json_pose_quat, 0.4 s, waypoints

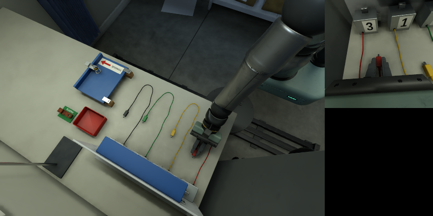R 543 -155 22, 75 -2 -67, -2 -100 0, 13. Camera 645 -222 733, -28 -20 -94, -48 88 -5
{"arm": {"position": [0.543, -0.155, 0.022], "rotation": [0.005, 0.912, -0.010, 0.409], "gripper": 0.013}}

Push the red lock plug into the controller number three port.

{"arm": {"position": [0.578, -0.260, 0.109], "rotation": [0.001, 0.913, -0.001, 0.408], "gripper": 0.000}}
